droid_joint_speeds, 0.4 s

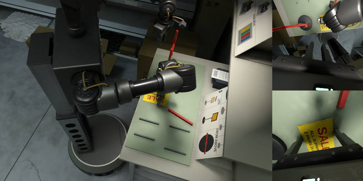R joints 92 -3 -130 95 -50 -1 -147, 453 -36 885, 0 0 -100, -44 -90 0, 110. L joints 132 11 -104 111 -69 37 -36, 431 67 1259, 0 0 -100, -73 -68 0, 26. Torso joints 844. Base. Camera 159 -679 1996, 11 54 -84, 99 -16 3

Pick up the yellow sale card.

[-0.01, 0.00, -0.01, -0.02, 0.00, 0.00, -0.01, 0.00, 0.00, 0.00, 0.00, -0.01, 0.00, 0.01, -0.01, 0.77, -0.003, 0.000, 0.000, 0.000]
